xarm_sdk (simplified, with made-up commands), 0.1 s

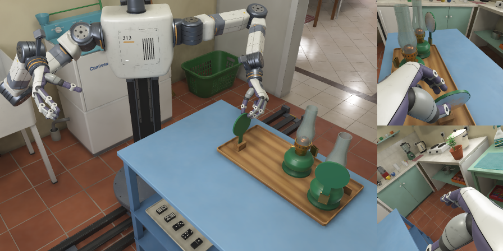R 566 -225 1200, 37 80 -47, 90 -44 -4, 96, tips 15 -12 123, 21 106 124, 4 106 125, -13 107 122, -28 104 102. L 414 394 988, 36 -54 -76, -85 -53 -3, 22, tips 15 -27 125, 24 -63 125, 6 -66 125, -10 -41 66, -21 -39 59. Base. Camera 1457 0 1729, -80 12 -59, 15 99 0
right.set_servo_cartesian([566.2, -224.6, 1199.7, -175.3, -61.8, 59.6])
right.set_gripper_position(850)
right.move_thumb(14.9, -12.0, 123.1)
right.move_index(21.1, 105.6, 124.2)
right.move_middle(3.9, 106.3, 125.3)
right.move_ring(-12.6, 106.7, 121.6)
right.move_little(-28.1, 104.4, 102.2)
left.set_servo_cartesian([414.3, 394.2, 987.6, -178.0, -40.1, -59.4])
left.set_gripper_position(198)
left.move_thumb(15.2, -27.4, 124.5)
left.move_index(24.1, -63.2, 125.4)
left.move_middle(6.3, -66.3, 125.0)
left.move_ring(-10.0, -40.6, 66.2)
left.move_little(-21.2, -38.7, 59.4)
base.move(0.0, 0.0, 0.0)

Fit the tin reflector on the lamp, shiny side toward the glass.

right.set_servo_cartesian([566.1, -224.6, 1199.7, -175.3, -61.8, 59.6])
left.set_servo_cartesian([418.9, 387.6, 978.6, -177.9, -40.1, -59.4])
left.set_gripper_position(126)
left.move_thumb(15.3, -32.4, 124.5)
left.move_index(24.1, -58.2, 125.4)
left.move_middle(6.3, -62.3, 124.9)
left.move_ring(-10.0, -40.6, 66.3)
left.move_little(-21.2, -39.0, 59.5)
